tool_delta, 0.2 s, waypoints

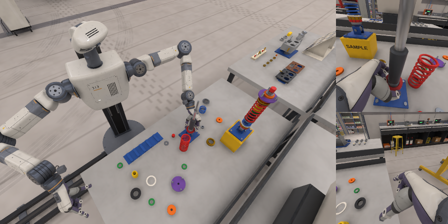R -336 791 100, 59 80 11, 19 0 -98, 72, tips 15 -12 123, 15 106 124, 6 43 74, -10 40 66, -21 39 60. L 179 902 540, -30 77 -57, -88 0 47, 33, tips 16 -13 124, 15 -79 125, 6 -43 65, -9 -41 58, -21 -40 52. Base. Camera 987, 2 80 60, 100 -3 0

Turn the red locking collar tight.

R500500500500500500501t500500500i500500500m500500499r500500500l500500500 L499500499493500508485t499485498i501514498m500499498r499499499l500500500 B500500500
